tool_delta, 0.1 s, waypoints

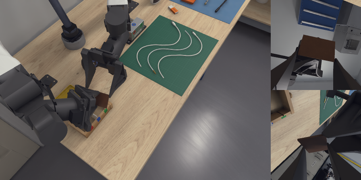R -134 553 302, 74 56 38, 23 -74 64, 44. L -121 542 328, -35 14 -92, 93 2 -36, 75. Camera 717, -2 86 52, 100 2 0

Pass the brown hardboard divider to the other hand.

R500499500500500498497 L500501501499500501500
